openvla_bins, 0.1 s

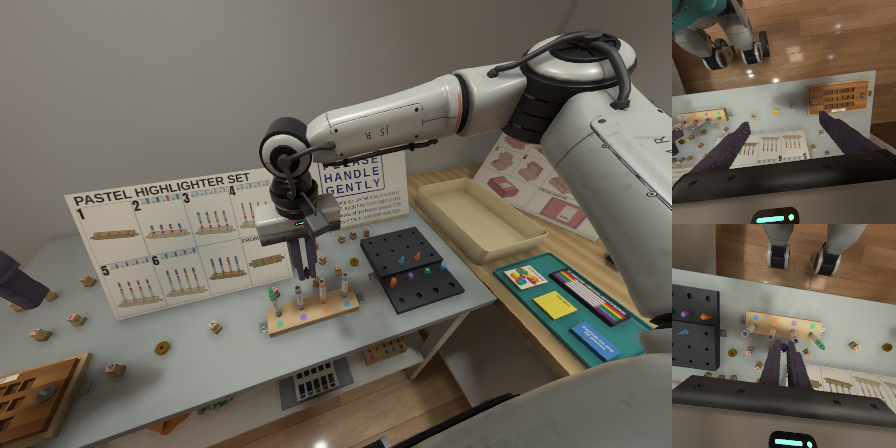R -60 96 457, 0 75 67, -95 21 -23, 11. L -398 91 226, 0 74 67, -94 22 -24, 128. Base. Head -19 42. Camera 1312, 0 -74 -67

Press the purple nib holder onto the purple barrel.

124 133 130 128 128 128 1 128 128 128 128 128 128 255 128 128 128 128 128
